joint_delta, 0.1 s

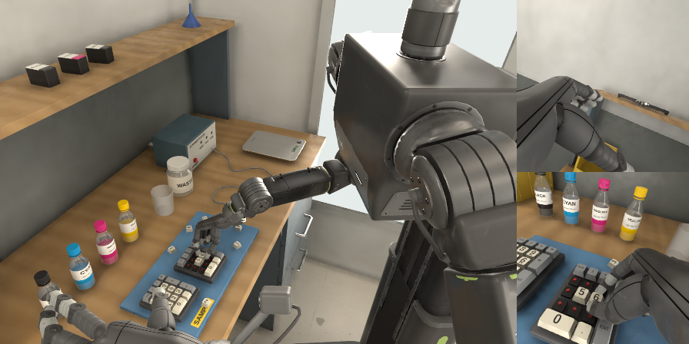R joints -20 13 -16 113 -6 -45 63, 403 -128 44, 23 46 -86, 89 -45 0, 4, tips 14 28 105, 14 51 106, 5 37 60, -8 34 52, -18 33 48. L joints -17 37 31 133 82 -35 34, 445 284 424, 51 -82 -26, -82 -38 -42, 81, tips 13 10 103, 18 -89 104, 3 -89 105, -11 -90 102, -24 -88 86. Torso joints 847. Base. Camera 323 513 732, -7 -82 -57, -100 6 3

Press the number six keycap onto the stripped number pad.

R495495502505493503503498t500501500i500499500m500500500r500500500l500500500 L500500500500499500501500 B500500500
